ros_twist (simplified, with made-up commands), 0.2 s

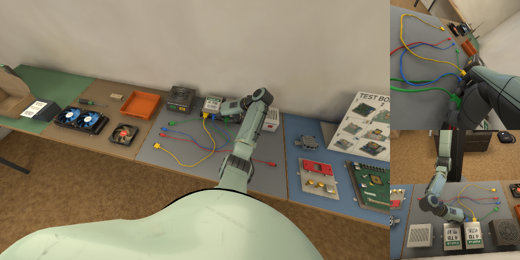R 711 94 37, 24 6 -97, -17 99 2, 8, tips 27 36 129, 24 73 131, 8 54 75, -13 52 68. Base. Head 23 54. Camera 97 28 743, 55 23 -81, 39 -92 0

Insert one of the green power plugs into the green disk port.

twist: {linear: {x: 0.000, y: 0.000, z: 0.000}, angular: {x: 0.00, y: 0.00, z: 0.00}}
gripper: {position: 0.000}
thumb: {thumb_x: -0.009, thumb_y: -0.120, thumb_z: 0.065}
index: {index_x: -0.026, index_y: 0.109, index_z: 0.075}
middle: {middle_x: 0.000, middle_y: 0.000, middle_z: 0.000}
ring: {ring_x: 0.000, ring_y: 0.000, ring_z: 0.000}
cmd_vel: {linear: {x: 0.000, y: 0.000}, angular: {z: 0.00}}
head: {pan: 0.00, tilt: 0.00}
